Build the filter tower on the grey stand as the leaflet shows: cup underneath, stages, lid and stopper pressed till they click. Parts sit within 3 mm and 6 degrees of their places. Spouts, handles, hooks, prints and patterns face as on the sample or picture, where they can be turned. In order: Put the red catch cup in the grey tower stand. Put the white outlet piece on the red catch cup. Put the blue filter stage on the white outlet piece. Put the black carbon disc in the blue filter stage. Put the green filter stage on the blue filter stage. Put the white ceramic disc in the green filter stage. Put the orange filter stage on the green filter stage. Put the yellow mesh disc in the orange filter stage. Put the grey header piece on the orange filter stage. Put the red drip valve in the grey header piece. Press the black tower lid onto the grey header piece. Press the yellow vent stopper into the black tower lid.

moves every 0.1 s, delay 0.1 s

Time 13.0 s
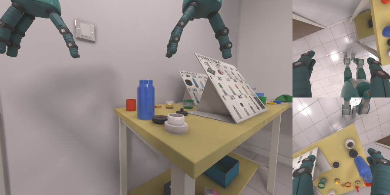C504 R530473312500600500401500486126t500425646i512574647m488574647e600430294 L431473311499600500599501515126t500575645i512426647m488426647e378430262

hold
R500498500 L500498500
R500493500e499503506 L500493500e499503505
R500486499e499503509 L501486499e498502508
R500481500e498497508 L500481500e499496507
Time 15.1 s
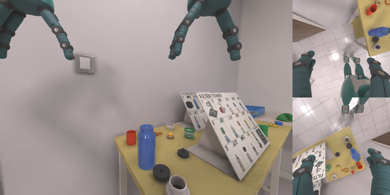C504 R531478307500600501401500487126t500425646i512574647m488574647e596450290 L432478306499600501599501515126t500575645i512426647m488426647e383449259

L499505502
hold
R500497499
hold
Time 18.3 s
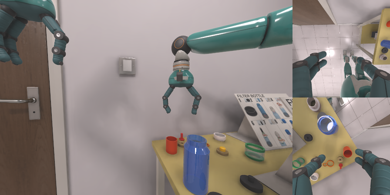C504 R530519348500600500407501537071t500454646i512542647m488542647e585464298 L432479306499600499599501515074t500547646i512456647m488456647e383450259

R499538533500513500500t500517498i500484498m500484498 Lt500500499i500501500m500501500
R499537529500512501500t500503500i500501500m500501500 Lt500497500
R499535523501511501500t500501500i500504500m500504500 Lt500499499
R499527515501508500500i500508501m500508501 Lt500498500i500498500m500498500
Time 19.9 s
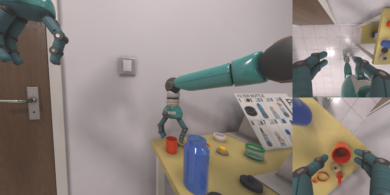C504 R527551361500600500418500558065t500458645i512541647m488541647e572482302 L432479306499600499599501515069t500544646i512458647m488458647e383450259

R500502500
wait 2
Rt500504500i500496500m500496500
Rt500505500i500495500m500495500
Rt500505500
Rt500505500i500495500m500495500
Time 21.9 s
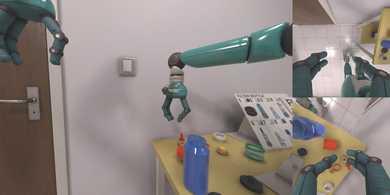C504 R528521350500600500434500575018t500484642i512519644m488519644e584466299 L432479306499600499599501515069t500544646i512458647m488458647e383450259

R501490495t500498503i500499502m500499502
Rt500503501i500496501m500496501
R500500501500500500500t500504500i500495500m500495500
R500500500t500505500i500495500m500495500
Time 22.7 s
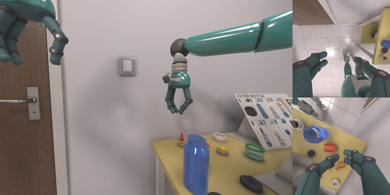C504 R529516347500600501437499578007t500487645i512512647m488512647e585464298 L432479306499600499599501515069t500544646i512458647m488458647e383450259

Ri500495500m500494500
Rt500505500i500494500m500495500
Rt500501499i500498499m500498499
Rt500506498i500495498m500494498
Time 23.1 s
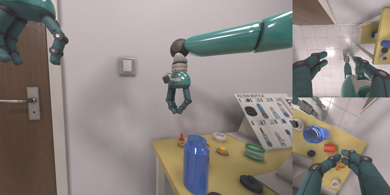C504 R529516347500600501437499578000t500493645i512506647m488506647e585464298 L432479306499600499599501515069t500544646i512458647m488458647e383450259

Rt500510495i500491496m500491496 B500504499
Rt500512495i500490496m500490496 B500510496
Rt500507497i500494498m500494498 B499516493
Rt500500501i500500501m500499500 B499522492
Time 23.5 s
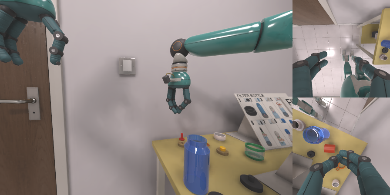C504 R529516347500600501437499578000t500496644i512503645m488502646e584464298 L432479306499600499599501515069t500544646i512458647m488458647e382450259

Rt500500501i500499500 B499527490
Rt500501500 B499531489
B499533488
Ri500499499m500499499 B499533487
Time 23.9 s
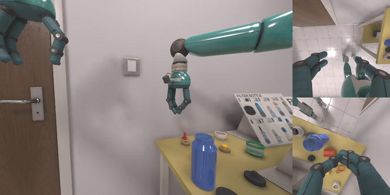C504 R529516347500600501437499578000t500495645i512504646m488503646e583464297 L432479306499600499599501515069t500544646i512458647m488458647e381450260

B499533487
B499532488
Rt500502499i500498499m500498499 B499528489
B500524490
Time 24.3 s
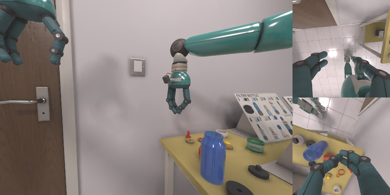C504 R529516347500600501437499578000t500495645i512504646m488504646e584464298 L432479306499600499599501515069t500544646i512458647m488458647e382450260

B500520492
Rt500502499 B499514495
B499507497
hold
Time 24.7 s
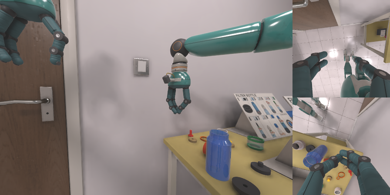C504 R529516347500600501437499578000t500495645i512504646m488504646e585464298 L432479306499600499599501515069t500544646i512458647m488458647e383450259

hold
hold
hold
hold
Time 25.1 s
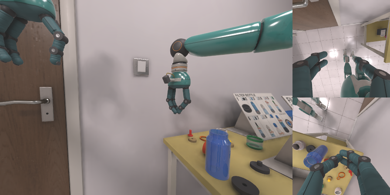C504 R529516347500600501437499578000t500495645i512504646m488504646e585464298 L432479306499600499599501515069t500544646i512458647m488458647e383450259

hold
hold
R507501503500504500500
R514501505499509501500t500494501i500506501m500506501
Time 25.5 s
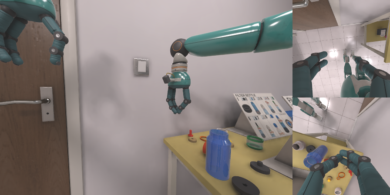C504 R529516347500600501437499578000t500495645i512504646m488504646e585464298 L432479306499600499599501515069t500544646i512458647m488458647e383450259

R521503507498513501500t500477502i500523502m500523502
R524505509498517501500t500466501i500532501m500530501
R523507509498519501500t500469500i500532500m500532500
R520507508498519501500
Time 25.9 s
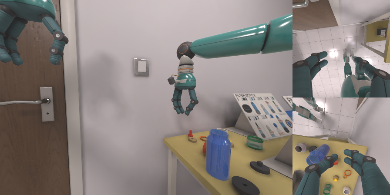C504 R538518351498600499456500590037t500471647i512526648m488525648e590466296 L432479306499600499599501515069t500544646i512458647m488458647e383450259

R519508508498518501500m500512499
R518509507499518501500i500504499
R516510506499519501500
R516510506498519501500
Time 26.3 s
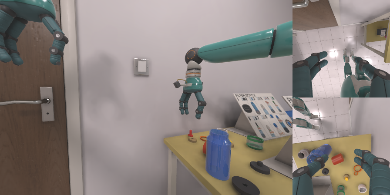C504 R547522354496600497484502599065t500458646i512541647m488541647e593468295 L432479306499600499599501515069t500544646i512458647m488458647e383450259

R515510506498518501500
R514510506498518501500e505502497
R514512505498519501500e505502497
R514512504499519501500
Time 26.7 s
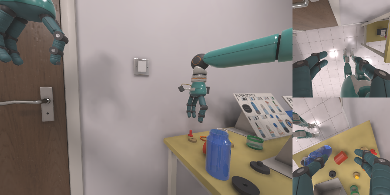C504 R553526356493600495512506599066t500458646i512541647m488541647e594469294 L432479306499600499599501515069t500544646i512458647m488458647e383450259

R513512503499518501500
R513513503498518501500
R513513502498519501500
R512513501498519501500
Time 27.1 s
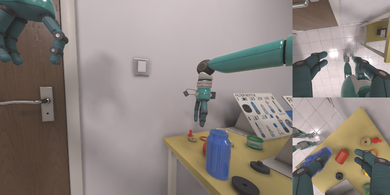C504 R559532358490599495540508591066t500458646i512541647m488541647e597472293 L432479306499600499599501515069t500544646i512458647m488458647e383450259

R512515500498518501500
R512516499499518502500
R512516496498519502500
R511516495498518501500
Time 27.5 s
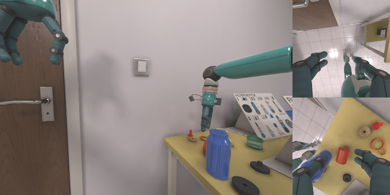C504 R564539357486599496564512576066t500458646i512541647m488541647e601476291 L432479306499600499599501515069t500544646i512458647m488458647e383450259

R509514494499514501500
R506511494499510501500
R504506497499506500500
hold
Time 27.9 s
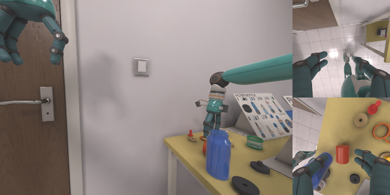C504 R568544355485599497578514561066t500458646i512541647m488541647e604478288 L432479306499600499599501515069t500544646i512458647m488458647e383450259

hold
hold
R500505498
R500510497e502500498
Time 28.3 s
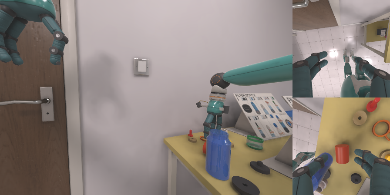C504 R568545355485599497578514561066t500458646i512541647m488541647e604478288 L432479306499600499599501515069t500544646i512458647m488458647e383450259

R501516496
R501520496
R501523495501501500500
R501522496
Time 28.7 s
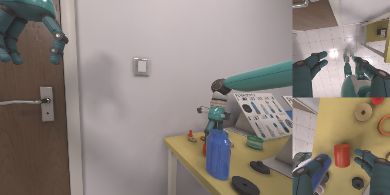C504 R568554353485599497578514560066t500458646i512541647m488541647e605481287 L432479306499600499599501515069t500544646i512458647m488458647e383450259

R501518497
R500513498
R500506499
R501502500
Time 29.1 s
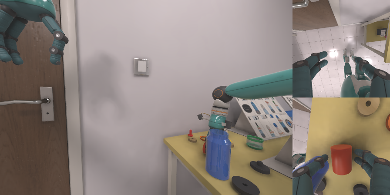C504 R568559352485599498579513560066t500458646i512541647m488541647e605483287 L432479306499600499599501515069t500544646i512458647m488458647e383450259

hold
hold
Rt500504500i500496500m500496500
Rt500505500i500495500m500495500
Ri500495500
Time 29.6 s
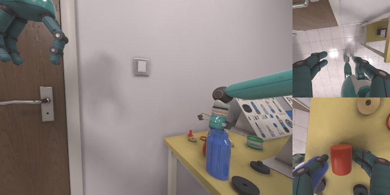C504 R569559352485599498579513560061t500461646i512539647m488539647e605483287 L432479306499600499599501515069t500544646i512458647m488458647e383450259

Rt500505500i500495500m500495500
Rt500505500i500495500m500495500
Rt500505500i500495500m500495500
Rt500505500i500495500m500495500
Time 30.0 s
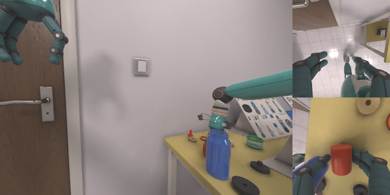C504 R569559352485599498579513560050t500466646i512533647m488534647e605483287 L432479306499600499599501515069t500544646i512458647m488458647e383450259

R499499500t500502500i500495500m500494500
R497493503500499499500i500499500m500499500
R494487507500498497500t500509498i500495499m500495499
R491485508500494493500t500516496i500491498m500490498
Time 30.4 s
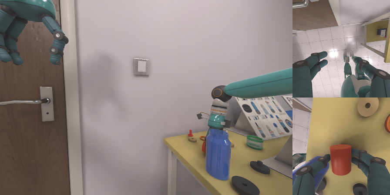C504 R567557353487599498578512562048t500467646i512532647m488532647e604482288 L432479306499600499599501515069t500544646i512458647m488458647e383450259

R490486507500490489500t500520494i500487497m500486496
R490488506500488486500i500486497
R491490505500487486500t500519495i500485497m500485497
R491491505500488486500m500485497
